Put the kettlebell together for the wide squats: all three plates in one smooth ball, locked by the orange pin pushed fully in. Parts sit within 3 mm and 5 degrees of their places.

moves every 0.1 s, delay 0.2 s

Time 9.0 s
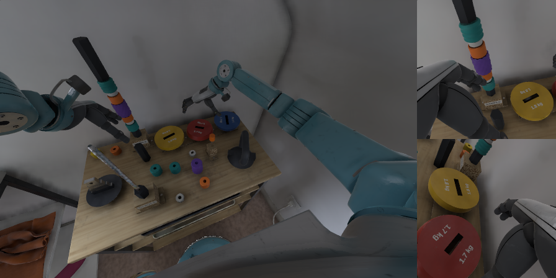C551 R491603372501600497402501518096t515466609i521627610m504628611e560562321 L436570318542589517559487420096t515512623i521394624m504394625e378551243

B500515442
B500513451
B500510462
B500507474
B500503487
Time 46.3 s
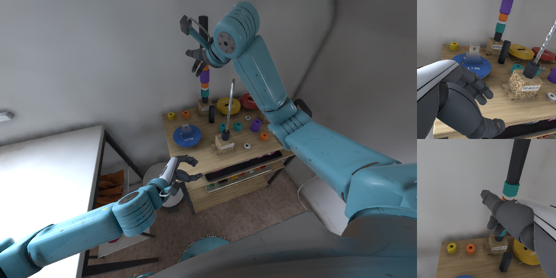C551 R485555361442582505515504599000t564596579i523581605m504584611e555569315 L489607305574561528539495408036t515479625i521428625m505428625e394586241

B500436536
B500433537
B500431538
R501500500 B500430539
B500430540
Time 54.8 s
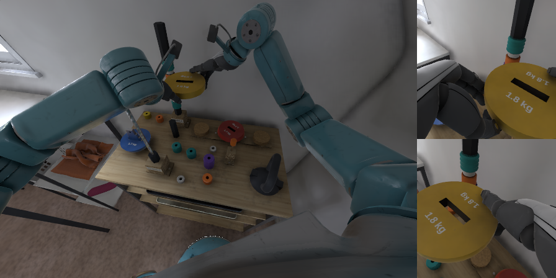C551 R493561354459587471476520595000t564596579i523580605m504584611e567566317 L469560343542576550581492443035t511477624i520426625m505429625e409549276

R446487494502500501500e460484505 L450487500501503500500e465498474
R444497494503500502500e460490500 L449496500502503500500e467505470
R445507493e466492498 L451507499501503500500e471513469
R447513492503499501500e471492497 L453512498
R452522492503499501500e473500495 L457521497501502500500
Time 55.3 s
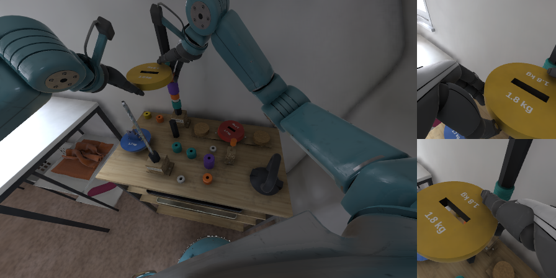C551 R467556352458587473480520596000t564596579i523580605m504584611e549555321 L442554343545576548579492439035t511477624i520426625m505429625e391546264

R455528492503499502500e473507492 L460527497502502501500
R459533491 L464532497502502501500
R462535491i502497500 L468535496
R467539490502499501500 L472538495
R470540490 L476540495
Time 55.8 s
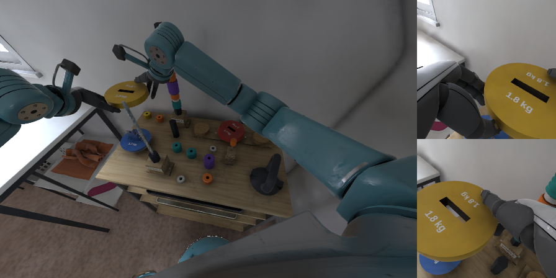C551 R443575349457587474482520596000t564596579i523581605m504584611e532558316 L418573341546576546577492437035t511477624i520426625m505429625e378555243

R475540491e489511491 L482539495
R481537492e495506495 L487537495
R487531493e499503498 L493532497
R491524495i502497499e500502498 L497524499
R495512496 L501511500
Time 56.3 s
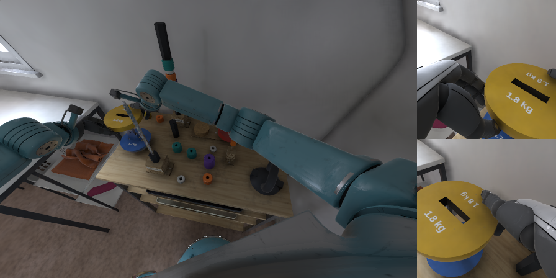C551 R433598346457587474483520596000t564596579i523580605m504584611e527563312 L408595338546576546577492437035t511477624i520426625m505429625e376563232

hold
R497494497 L503494501
hold
R497495497 L503495501
R497499497502497501500 L505499500501500500500
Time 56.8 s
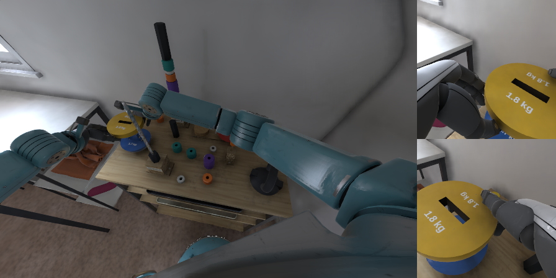C551 R432602346457587474483520596000t564596579i523580605m504584611e527564311 L407600337546576547577492437035t511477624i520426625m505429625e377564231

R498504497502496500500 L505503500501499499500
R498507497502496500500 L505506500
R497507497 L504507501
R497507497 L504507501
R497507497e501499501 L503506501e501502501
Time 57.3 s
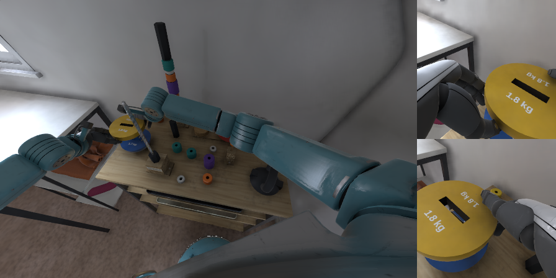C551 R432607346459587473481520596000t564596579i523580605m504584611e527565311 L407604337546576547578491438035t511477624i520426625m505429625e377566231

R497507497i501498499e501497502 L503507501e501502501
R497506498e500498501 L503506502
R497502498 L504502501
hold
R497494497
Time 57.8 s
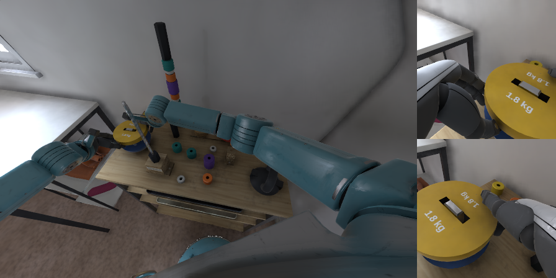C551 R433613346459587473480520596000t564596579i523580605m504584611e527566310 L407611337546576547578491438035t511477624i520426625m505429625e379569230

hold
L503493502t504499500i501503500
R497498498 L503496502t504500500
R497501498 L503500502t504502500i501501500m500498500
R497503497 L503501501t504503501m500497500
R496501497 L502500501
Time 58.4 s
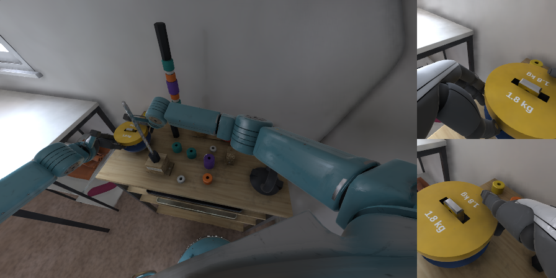C551 R433615346459587473480520596000t564596579i523580605m504584611e527567310 L407613337546576547578491438036t511478624i520426625m505429625e379569231

R497499498 L499499498t505502501
R497498498e500496502 L497498495501500500500t506502500m499499500
R497498498e501494503 L496498495t506501500
R498496499e501494503 L497497497t506500500i502503500
R500497499501499501500e503497503
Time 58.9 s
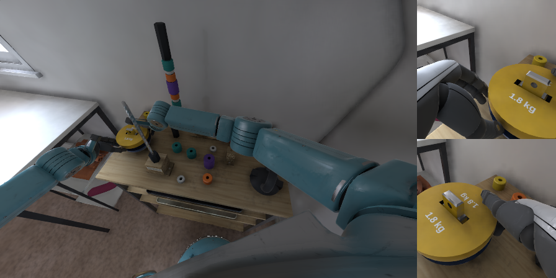C551 R432618346459587473480520596000t564596579i523581605m504584611e527567310 L406616335546576547578491439042t513482624i520424626m504426625e379570229

R502499501 L501499499500501500500t501496500i501503500m500501500
R503499502
R504499503 L501499500i499502499
R505499503 L501501499
R505499503501500500500 L500502499t500499500
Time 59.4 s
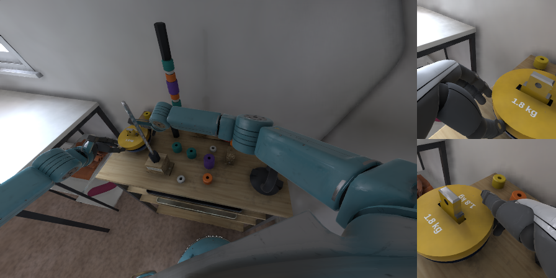C551 R434619347458587473480521596000t564596579i524580605m504584611e528567311 L405615335546576547578491438039t515480625i521425626m504427625e378569228

R504499502i501499499 L499503499
R503499503501500500500 L498503498499500500500
R504501503 L499502498t500501500m500499500
R504500503i500498498 L499499498
R504495501i499500500 L499493499
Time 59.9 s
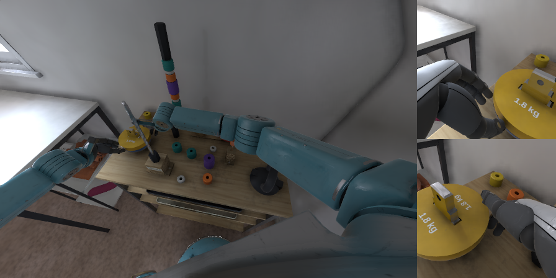C551 R435620348459587473479521596000t564596579i524580605m504584611e529567311 L404616334546576546578491438037t515479625i521426625m504427625e378570228

R502486501i499501501 L498484499
R500476500 L498475499
R500471500 L499471498
R500470499 L499470499e493485500
R500473500 L499472500e494485501
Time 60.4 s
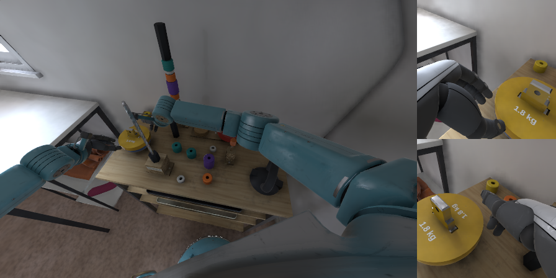C551 R436612349458587473480520596000t564596579i524580605m504584611e531565313 L404609334546576546578491438039t515480625i521426625m504426625e376567227

R499483500 L500483500
L500494500
hold
L500500500
R502499499499500500500 L502497501500500501500t500499500i500501501m500502500
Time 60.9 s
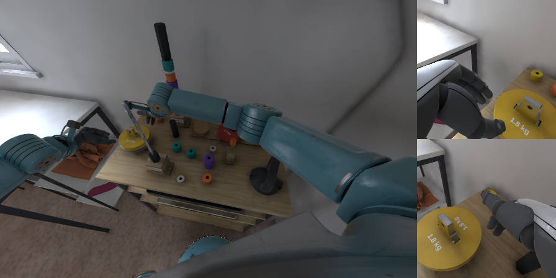C551 R436604349459587473480520596000t564596579i524580605m504584611e531561315 L403600334546576546578491438039t515480625i521426625m504426625e374562228

R509494498497500501500 L509486507500502504500t500497499i501500500m500501500
R517488498495500502500 L517473514500505507500t500499500i500501500m500501500
R523484498494500502500 L525463519499506510500i500501500
R526482497493499502500 L529458520499507511500
R528481496493499503500e530495508 L532457520499507511500
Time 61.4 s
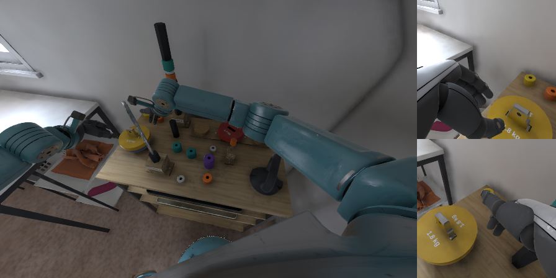C551 R441600348457585469479524595000t564596579i524580605m504584611e535561317 L408592337542579544575496435036t515478624i521427625m504427625e375561232

R530481496493500502500 L534458518498507510500
R531481498493500502500 L537459516498507509500e518478540
R532484498493500502500 L539462515499506509500e520477538
R535486500494501502500 L542466513499506507500
R539488501495502501500 L546470511499505506500
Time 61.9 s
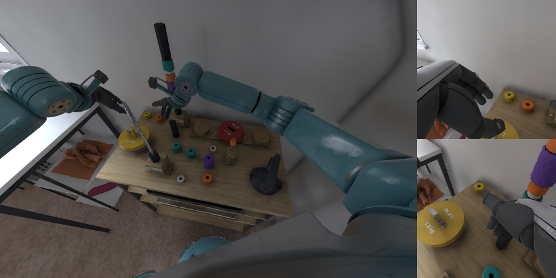C551 R456590346454578459478535591000t564596579i524580605m504584611e551559320 L426570347532587537566508425036t515479624i521428625m504427625e383553253

R543493503495503500500 L551479508499504505500
R545497505495504500500 L553489505500504503500
R547503506497504499500 L554500502500503501500e531495523
R548507507499505498500 L553510500500503500500e531500520
R548512508500507498500 L550520498500502499500e530508516
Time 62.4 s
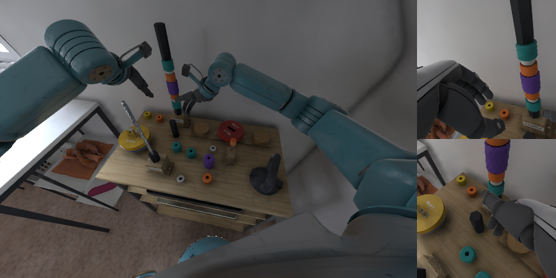C551 R479586347450574455482542589000t564596579i524580605m504584611e570560319 L452559351527591533559512420036t515479624i521428625m504427625e398545271

R547515509501508497500 L547528498499501497500e529515512
R545516510503508496500 L545531498500500495500e527519509
R544518510505509495500 L542535497501500493500e525523506
R543520509506509495500 L539539497501499492500e524526502
R542520509508510495500 L537540498500499492500e524527500
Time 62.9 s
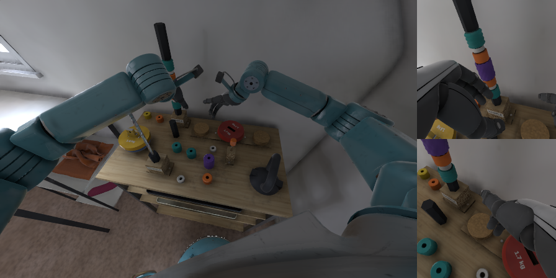C551 R506594353449579466499539592000t564596579i524580605m504584611e594560310 L480574350533589532558508419036t515479624i521428625m504427625e417552279

R542521509509511494500 L536542499501498491500e524528497
R541522508509511494500 L535544500501497490500e523529495
R540521508509510494500 L533543500501497489500e521522495
R538522508510510494500 L531543500501497489500e518511498
R534520507510510495500 L527539501502497490500e517506499
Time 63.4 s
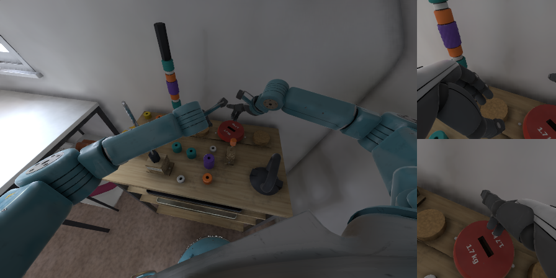C551 R529606358453587489520523595000t564596579i524580605m504584611e608558299 L500597350546582535562499421036t515479624i521428625m504427625e429566278

R529517505508508496500 L522533501501498491500e516511497
R517510503505505498500 L513519500e510510497
L504507500e504504499
hold
hold
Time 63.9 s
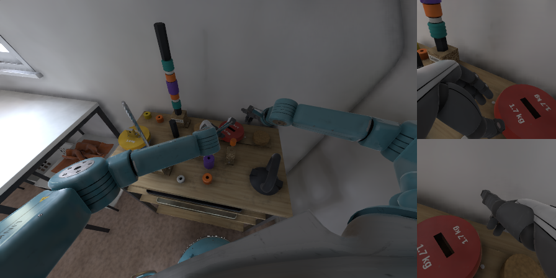C551 R541613361457590505533510594000t564596579i524580605m504584611e613557294 L510610350555575538563492423036t515479624i521428625m504427625e436569277

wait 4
L499500500
hold
hold
hold
R500510501 L500510500501499499500
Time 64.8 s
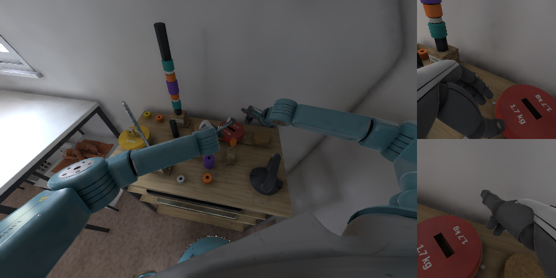C551 R541613361457590505533510594000t564596579i524580605m504584611e613557294 L509610351555575537563493423036t515479624i521428625m504427625e436570277

R500520502 L500520499
R500525502500499500500 L501525500
R500524502 L501524501
R500522500 L501522500e506506497
R499518499 L502517501
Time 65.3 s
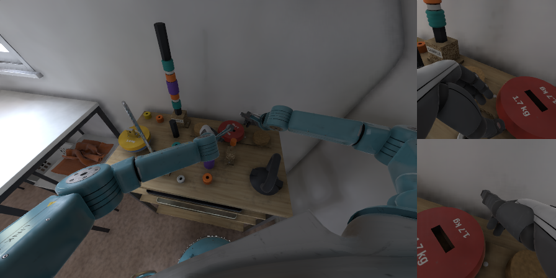C551 R541622362457590504532510594000t564596579i524580605m504584611e611561294 L509619351555574539564493423036t515479624i521428625m504427625e438574275

R496510498 L504509503
R492504496 L506503503
R490502495 L506501504
R489502495e496502504 L507501505
R491501495m501495499 L507501505m501496502
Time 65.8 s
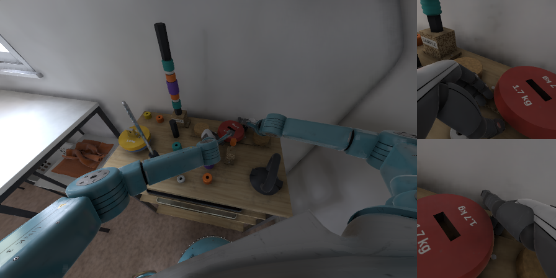C551 R538627362458590505532509594000t564596579i523580605m504588611e609565294 L511624352554574539564493424034t515479624i521428625m504431623e441575275

R494500496m501494499 L506502505
R494499496i500500499m501491499 L507501505m501493504
R494498496m500490499 L508501504m500492504
R494496496i500499499m500489499 L507499503t503499500i501501500m499491504
R494493496m500488499 L505496501t504499500
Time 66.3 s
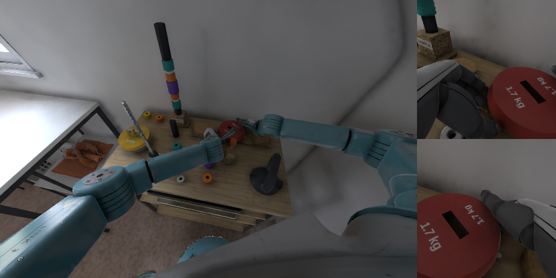C551 R537627361458591505533510594000t564596579i523582605m505591611e609564295 L513623354554575539564493424034t512479624i520427625m505432623e444574275

R494491497i501496499m499487498 L504494501t505499500m499491504
R494489496m499486498 L503491501i502502500m499490504
R494485496i501495499m499487497 L503487500t506499500m499490503
R495483495m500487497 L503484499t507500500
R497486497i502494499m500496498 L504486499m500501499
